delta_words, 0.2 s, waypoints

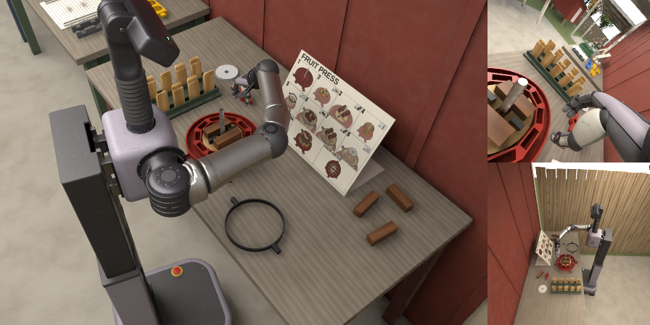R -6 1060 1165, -5 100 -2, -58 -2 81, 35, tips 13 15 104, 20 63 105, 6 63 105, -8 34 55. Base. Camera 1245, 0 77 64, 100 0 0

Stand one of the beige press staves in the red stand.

R right 1 near 2 tipaway 0 open 1t500500500i500501501m500500500r500500499 B495537521
